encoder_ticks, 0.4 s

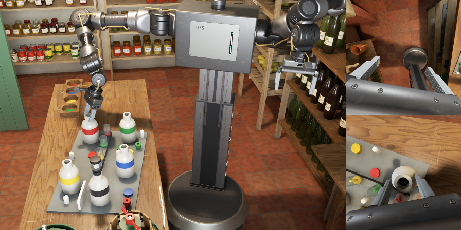R joints 96 89 -134 122 -49 -38 159, 312 -563 151, 24 -25 -94, -71 -70 0, 56. L joints -30 137 47 119 -73 36 156, 429 343 504, 0 0 -100, 0 -100 0, 110. Torso joints 884. Base. Camera 1708 202 1187, -81 -20 -55, -24 97 1
3143,3065,520,3441,1489,1610,3853,56,1702,3610,2582,3404,1220,2462,3821,110,884,0,0,2048

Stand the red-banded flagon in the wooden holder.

3143,3064,520,3441,1489,1610,3854,25,1702,3610,2582,3404,1219,2462,3821,110,884,0,0,2048
